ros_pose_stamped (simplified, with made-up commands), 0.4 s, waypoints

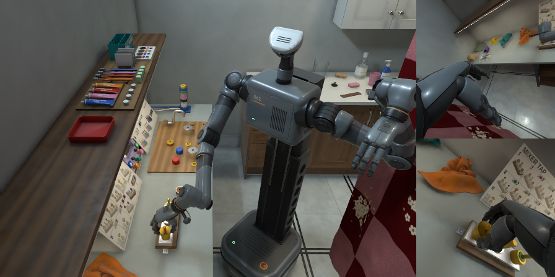R 670 -87 89, 0 0 -100, 68 -73 0, 41, tips 16 19 123, 26 78 125, 6 77 124, -14 43 56. L 265 442 545, 0 0 -100, -100 0 0, 96, tips 17 13 122, 29 -106 123, 6 -107 125, -18 -107 121. Base. Camera 1124 594 1158, -58 -56 -60, -69 72 0
right_pose: {position: {x: 0.6701, y: -0.0873, z: 0.0890}, orientation: {x: -0.931, y: -0.365, z: -0.002, w: 0.001}}
right_gripper: {position: 0.0413}
right_thumb: {thumb_x: 0.0160, thumb_y: 0.0193, thumb_z: 0.1233}
right_index: {index_x: 0.0263, index_y: 0.0776, index_z: 0.1248}
right_middle: {middle_x: 0.0056, middle_y: 0.0766, middle_z: 0.1244}
right_ring: {ring_x: -0.0136, ring_y: 0.0430, ring_z: 0.0562}
left_pose: {position: {x: 0.2652, y: 0.4416, z: 0.5447}, orientation: {x: 0.707, y: -0.707, z: 0.001, w: 0.001}}
left_gripper: {position: 0.0960}
left_thumb: {thumb_x: 0.0169, thumb_y: 0.0127, thumb_z: 0.1219}
left_index: {index_x: 0.0291, index_y: -0.1060, index_z: 0.1235}
left_middle: {middle_x: 0.0056, middle_y: -0.1069, middle_z: 0.1246}
left_ring: {ring_x: -0.0180, ring_y: -0.1070, ring_z: 0.1210}
base: {forward: 0.0000, left: 0.0000, turn_left: 0.000}

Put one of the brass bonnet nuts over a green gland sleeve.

right_pose: {position: {x: 0.6693, y: -0.0885, z: 0.0878}, orientation: {x: -0.778, y: -0.629, z: -0.003, w: 0.004}}
right_gripper: {position: 0.0478}
right_thumb: {thumb_x: 0.0162, thumb_y: 0.0159, thumb_z: 0.1233}
right_index: {index_x: 0.0264, index_y: 0.0794, index_z: 0.1248}
right_middle: {middle_x: 0.0056, middle_y: 0.0809, middle_z: 0.1244}
right_ring: {ring_x: -0.0134, ring_y: 0.0431, ring_z: 0.0562}
left_pose: {position: {x: 0.2658, y: 0.4411, z: 0.5449}, orientation: {x: 0.707, y: -0.707, z: 0.001, w: 0.001}}
